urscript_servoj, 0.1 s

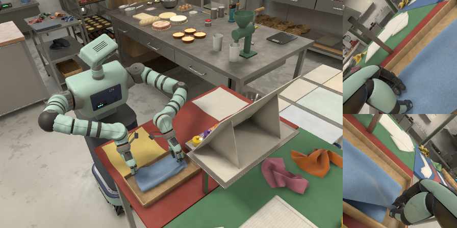R joints 119 51 -106 99 -133 74 -106, 616 -114 893, 0 0 -100, 98 -20 0, 0, tips 13 32 104, 18 43 105, 3 43 104. L joints 88 44 -65 88 76 -92 96, 655 100 866, 1 0 -100, -100 -8 -1, 20, tips 13 -23 104, 18 -56 105, 3 -55 105. Torso joints 153. Base. Camera 1370 -368 1828, -66 43 -62, 59 80 -7
servoj([2.0852, 0.8919, -1.8483, 1.7239, -2.3156, 1.2932, -1.8551]) # right
rq_move(255) # right
set_thumb([0.013, 0.032, 0.104]) # right
set_index([0.018, 0.043, 0.105]) # right
set_middle([0.003, 0.043, 0.104]) # right
servoj([1.5429, 0.7716, -1.1379, 1.5292, 1.3283, -1.6006, 1.6793]) # left
rq_move(190) # left
set_thumb([0.013, -0.023, 0.104]) # left
set_index([0.018, -0.056, 0.105]) # left
set_middle([0.003, -0.055, 0.105]) # left
set_torso([0.153])
set_base([0.000, 0.000, 0.0000])

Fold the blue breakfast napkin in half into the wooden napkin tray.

servoj([2.0661, 0.8920, -1.8516, 1.7256, -2.3308, 1.2735, -1.8480]) # right
rq_move(254) # right
set_thumb([0.014, 0.045, 0.099]) # right
set_index([0.017, 0.035, 0.102]) # right
set_middle([0.004, 0.041, 0.103]) # right
set_thumb([0.013, -0.022, 0.105]) # left
set_base([0.000, 0.000, -0.0001])
